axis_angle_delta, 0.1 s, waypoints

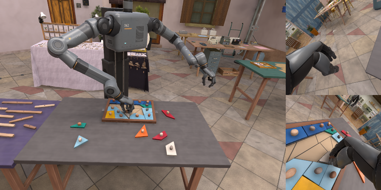R 322 -196 40, -1 0 -100, 40 92 0, 8, tips 16 33 124, 24 57 125, 6 58 124, -13 42 57. L 532 440 151, 1 0 -100, -96 -28 -1, 27, tips 17 -25 123, 25 -68 125, 6 -69 125, -13 -40 67. Base. Camera 1042 -733 674, -64 60 -49, 66 75 6

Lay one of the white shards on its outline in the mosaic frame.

right position: 0.1 -0.1 -0.4; gripper: 0.0; thumb: 0.2 1.8 -0.6; index: 0.0 -0.7 -0.2; middle: 0.0 -0.7 -0.4; ring: 0.0 -0.1 0.0
left position: -0.1 -0.1 0.0; rotation: 0.00 0.22 -0.98 0.9; thumb: 0.0 0.0 0.0; index: 0.0 -0.1 0.0; middle: 0.0 -0.1 0.0; ring: 0.0 0.0 -0.1
base: 0.0 0.0 0.0
